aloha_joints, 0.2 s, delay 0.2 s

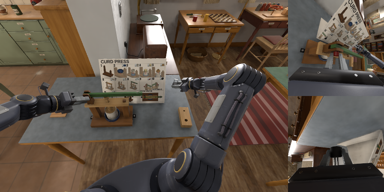R joints 42 46 2 80 60 43 56, 591 -430 63, 70 43 -57, -53 85 0, 35. L joints 47 22 47 111 26 33 -30, 489 141 227, 40 -70 -59, -17 -69 70, 16. Torso joints 502. Base. Head -17 50. Camera 45 -23 711, 61 -19 -77, -30 -95 0
[0.826, 0.389, 0.818, 1.945, 0.454, 0.570, -0.522, 0.15, 0.736, 0.802, 0.033, 1.391, 1.053, 0.759, 0.982, 0.32, 0.502, 0.000, 0.000, 0.000, -0.301, 0.878]

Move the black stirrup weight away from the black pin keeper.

[0.822, 0.393, 0.818, 1.943, 0.454, 0.562, -0.523, 0.01, 0.804, 0.858, 0.027, 1.414, 1.107, 0.780, 0.847, 0.00, 0.503, 0.000, 0.000, 0.000, -0.301, 0.878]
